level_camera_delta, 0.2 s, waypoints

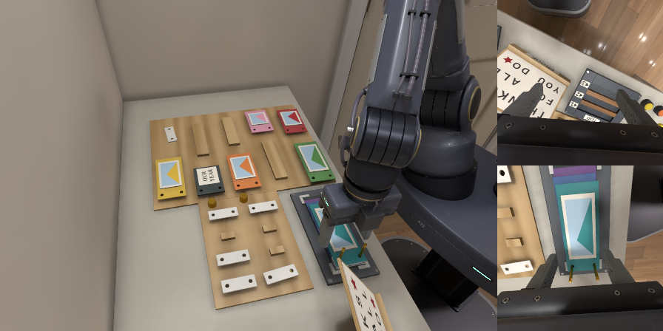R 185 500 337, 0 100 0, 97 0 23, 68. L 307 355 60, 0 100 0, 56 0 -83, 110. Base. Camera 551, 2 70 71, 100 -3 0

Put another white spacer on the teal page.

R469478521500500500500 L500500500500500500500 B500500500
